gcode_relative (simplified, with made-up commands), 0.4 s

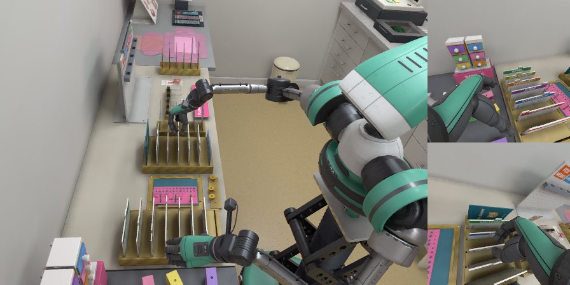R 531 -424 131, -1 19 -98, 78 -61 -13, 13, tips 15 33 124, 24 61 126, 6 61 125, -10 40 66, -21 39 60. L 547 114 170, 0 -56 -83, -100 0 -1, 96, tips 15 12 123, 21 -106 124, 4 -106 125, -13 -107 122, -28 -104 102. Base. Camera 640 632 1001, -18 -73 -65, -98 16 9

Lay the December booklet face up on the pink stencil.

T1 G91 G1 X-2.0 Y-18.7 Z-0.1 A-6.7 B-4.7 C15.5 S13.0
